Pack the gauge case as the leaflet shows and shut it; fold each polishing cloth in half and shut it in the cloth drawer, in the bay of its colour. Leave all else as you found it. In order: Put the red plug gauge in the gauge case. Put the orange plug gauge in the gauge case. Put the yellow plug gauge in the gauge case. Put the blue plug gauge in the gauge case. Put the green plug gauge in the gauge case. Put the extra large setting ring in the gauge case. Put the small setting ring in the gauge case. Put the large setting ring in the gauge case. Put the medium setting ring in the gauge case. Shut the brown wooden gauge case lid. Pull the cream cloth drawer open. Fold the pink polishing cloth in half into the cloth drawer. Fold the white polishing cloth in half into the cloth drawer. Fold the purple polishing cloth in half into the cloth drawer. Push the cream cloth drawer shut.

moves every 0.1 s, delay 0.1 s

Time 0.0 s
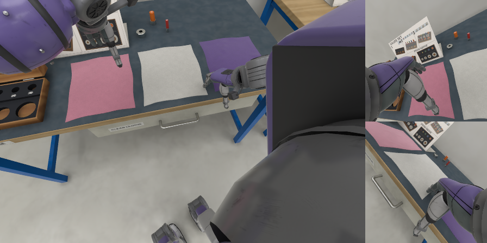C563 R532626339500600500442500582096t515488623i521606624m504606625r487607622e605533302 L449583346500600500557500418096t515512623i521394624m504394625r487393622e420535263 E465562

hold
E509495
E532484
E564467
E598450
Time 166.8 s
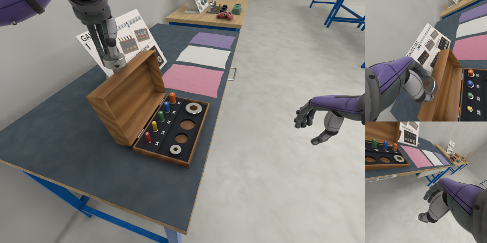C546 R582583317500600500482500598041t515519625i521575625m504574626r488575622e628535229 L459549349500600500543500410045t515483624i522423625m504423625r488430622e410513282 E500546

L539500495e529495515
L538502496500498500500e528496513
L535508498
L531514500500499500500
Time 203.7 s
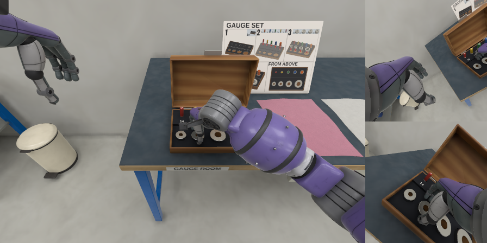C546 R513610337500600500481500598051t515514625i521579625m504580626r488580622e579581273 L441548316499600500501500400060t515491625i521416625m504415625r488415622e382521250 E500546

R500484500
R500474500
R501466502m499500501
R502460505500501500500
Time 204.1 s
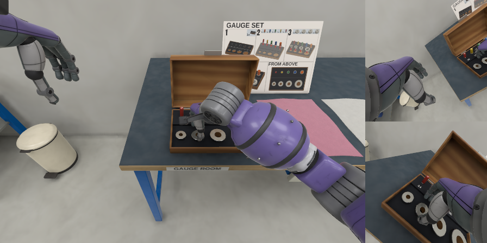C546 R513603337500600500481500598051t515514625i521579625m505580625r488580622e579579275 L441548316499600500501500400060t515491625i521416625m504415625r488415622e382521250 E500546

R504458510501503500500
R505457515502503500500
R506458518502503500500
R506459520502504500500e494474517
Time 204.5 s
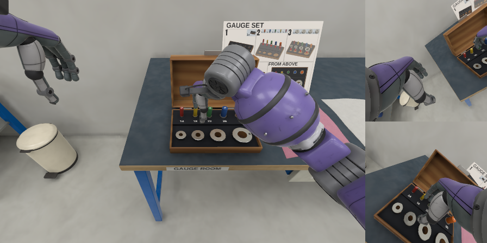C546 R514586341500600502484498599051t515514625i521579625m504580626r488580622e577571282 L441548316499600500501500400060t515491625i521416625m504415625r488415622e382521250 E500546

R506460520502504500500
R507458520502504500500
R507461521502504500500
R507464523502504500500
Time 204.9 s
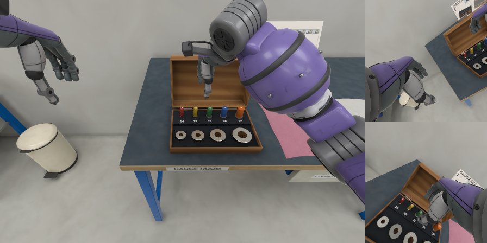C546 R517568350500600504490496599051t515514625i521579625m504580626r488580622e574561289 L441548316499600500501500400060t515491625i521416625m504415625r488415622e382521250 E500546

R508470528502503500500
R509480535501502500500
R509488540501502500500
R509492543501503500500
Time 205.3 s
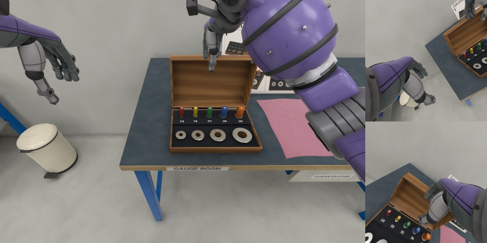C546 R520555363500600506495494600051t515514625i521579625m504580626r488580622e569550294 L441548316499600500501500400060t515491625i521416625m504415625r488415622e382521250 E500546

R509495544501503500500
R508496543501502500500
R507500541
R504506537500501500500
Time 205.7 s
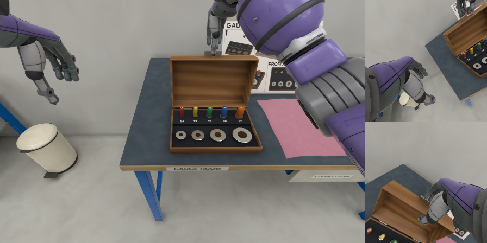C546 R524552381500600505498495600051t515514625i521580625m504580626r488580622e560540297 L441548316499600500501500400060t515491625i521416625m504415625r488415622e382521250 E500546

R502510528499501500500
R501508518499500500500
R501506510
hold
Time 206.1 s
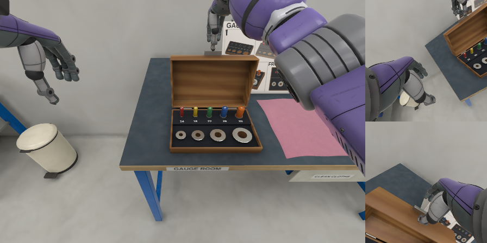C546 R525555393499600503499497600051t515514625i521580625m504580626r488580622e547527298 L441548316499600500501500400060t515491625i521416625m504415625r488415622e382521250 E500546

hold
hold
hold
Rt500505500i500495500m500494500r500495500
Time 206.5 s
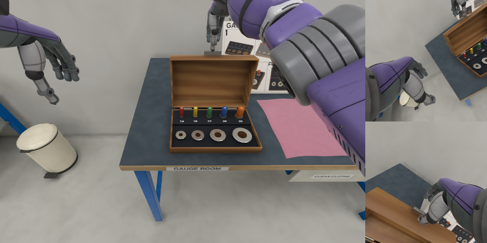C546 R525556394500600503499497600051t515514625i521580625m504580626r488580622e546526298 L441548316499600500501500400060t515491625i521416625m504415625r488415622e382521250 E500546

R500501500500501499500t500511500i500489500m500489500r500489500
R500503499t500512500i500488500m500488500r500488500
R500504499t500503499i500498499m500499499r500493500
R501505499t501511498i500494499m501496499r500496500
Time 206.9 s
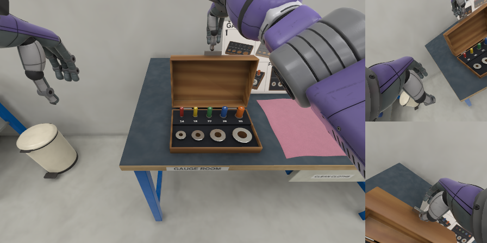C546 R525557394501600503500497600030t515524625i521569626m504569626r488569622e546527298 L441548316499600500501500400060t515491625i521416625m504415625r488415622e382521250 E500546

R500505499t500503500i500498500
R500505499t500506499i500496500m500497500
R500505500t499497501i500500501
R500506500t500504499i500498499m500499500
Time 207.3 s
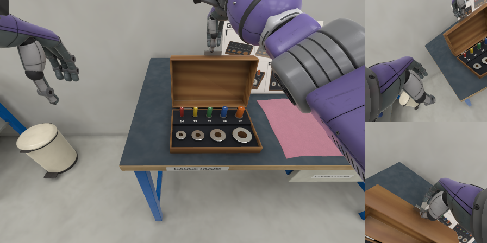C546 R526559393501600503500497600022t515530624i521566625m504567625r488567622e548530298 L441548316499600500501500400060t515491625i521416625m504415625r488415622e382521250 E500546

R500505499t501511497i500494498m500497499
R500504499t500499500i500501500m500499500
R500504499t499495501i500503501
R500505500t499493502
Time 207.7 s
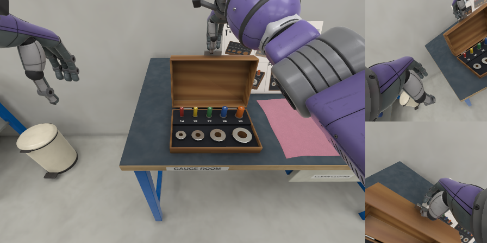C546 R525561393501600504500496600019t515531623i521564625m504565625r488567622e549532299 L441548316499600500501500400060t515491625i521416625m504415625r488415622e382522250 E500546

R500505500t500497501m500501501
R500500500
hold
hold
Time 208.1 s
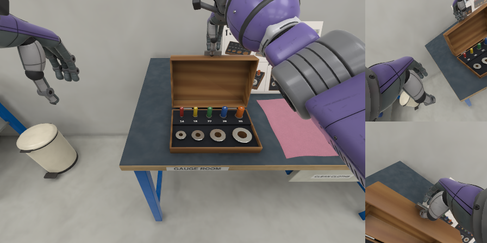C546 R526561393501600503500497600024t515528624i521566625m504566626r488567622e549533298 L441548316499600500501500400060t515491625i521416625m504415625r488415622e382522250 E500546

hold
Rt500499500
hold
Rt500500501m500499499r500499500
Rt500504500i500496500m500494499r500494500
Rt500505500m500495500
Rt500506499i500495500m500496500r500494500
R500500500t500505500i500495500m500496500r500494500
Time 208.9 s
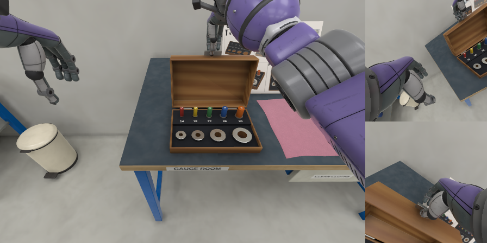C546 R526561393500600503500497600018t515530625i521564625m504562625r488562622e549533298 L441548316499600500501500400060t515491625i521416625m504415625r488415622e382521250 E500546

Rt500499500i500495500m500495500r500494500
Rt500499500i500495500r500494499
Ri500495500m500495500r500494499
Ri500495500m500495500
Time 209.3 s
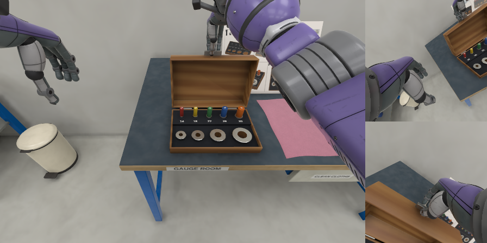C546 R526561393501600503500497600012t515531625i521558625m504557625r488555622e549533298 L441548316499600500501500400060t515491625i521416625m504415625r488415622e382522250 E500546

Ri500495500m500495500r500499500
Rt500503500i500499500m500500499
Rt501508498i500498499m500500499r500499499
Rt501512497i500496498m500499499r500498499
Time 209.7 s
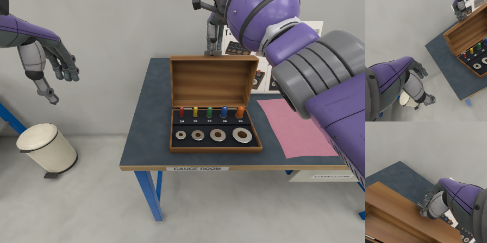C546 R526561393501600503500497600007t515531625i521553626m504553625r487553622e549533298 L441548316499600500501500400060t515491625i521416625m504415625r488415622e382521250 E500546

hold
Rt501511497i500495498m500497499
Rr501497499
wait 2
R500499498502500500500
R499497495503500500500
R500496490504500500500
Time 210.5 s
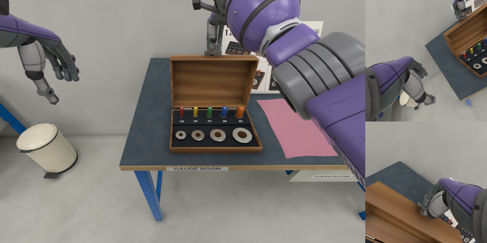C546 R526561393501600504499496600005t515533624i521552625m504553625r488553622e550534298 L441548316499600500501500400060t515491625i521416625m504415625r488415622e382521250 E500546

R500495486506500500500
R500494482508500500500
R501494479509500501500
R501494476510500501500
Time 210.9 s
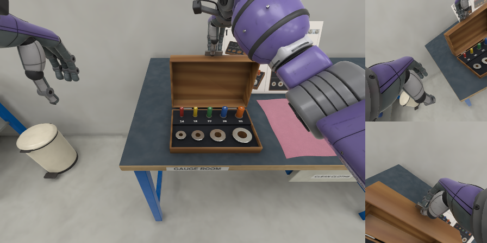C546 R526559387501599513499487599005t515533624i521552625m504553625r488553622e560544297 L441548316500600500501500400060t515491625i521416625m504415625r488415622e382521250 E500546

R501495473511500500500
R501496472511501500500
R501497472511501500500
R501499473510500500500
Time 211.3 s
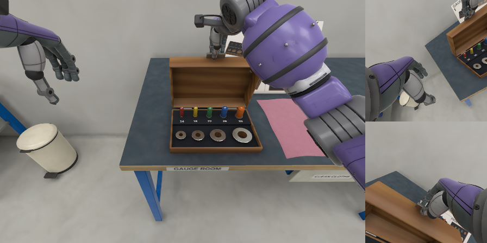C546 R526557377500595530500470595005t515533624i521552625m504553625r488553622e572556291 L441548316500600500501500400060t515491625i521416625m504415625r488415622e382522250 E500546

R500500473511500500500e520517485
R500502473511500500500
R499503473511500500500
R500505473511500500500
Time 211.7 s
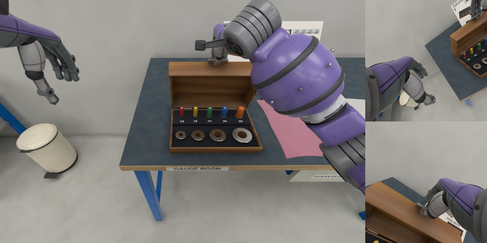C546 R526557366500589546500454589005t515533624i521552625m504553625r488553622e580564285 L441548316500600500501500400060t515491625i521416625m504415625r488415622e382522250 E500546

R500506474511500500500
R499508475511500500500
R499510475511500500500
R499511475511500500500e512515479
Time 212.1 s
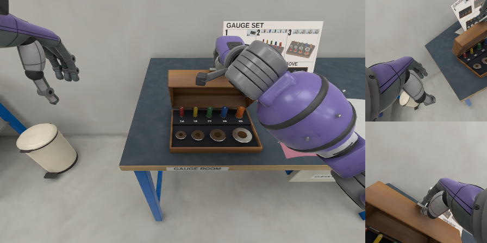C546 R526559355500580560499440580004t515533624i521552625m504553625r488553622e586572277 L441548316500600500501500400060t515491625i521416625m504415625r488415622e382521250 E500546

R499512476511500500500m501497498e512515478
R500513477511500500500e510516477
R500514477511500500500e509516475
R500516477511500500500e508516473
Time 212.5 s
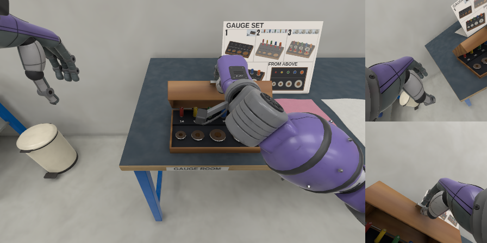C546 R526564345500568573499427568004t515533624i521552625m504552624r488553622e591579267 L441548316500600500501500400060t515491625i521416625m504415625r488415622e382522250 E500546

R500517478511500500500e507515473
R499519478511501500500e505515473
R499519480512501500500e504513474
R500519482512500500500
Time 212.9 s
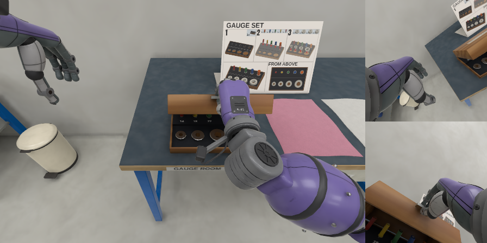C546 R526570335500555583500417555004t515533624i521552625m505552624r488552622e594586255 L441548316500600500501500400060t515491625i521416625m504415625r488415622e382522250 E500546

R500519484512500500500
R500519486512500500500
R500520487512500500500
R499519489511500500500i499497499
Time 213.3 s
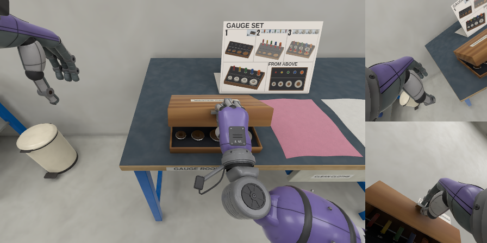C546 R526578328500539592500408539004t515533624i521552625m505552624r488552621e596590245 L441548316500600500501500400060t515491625i521416625m504415625r488415622e382522250 E500546

R499519490511500500500
R499518491510500500500
R499517492509500500500
R499515495508501501500
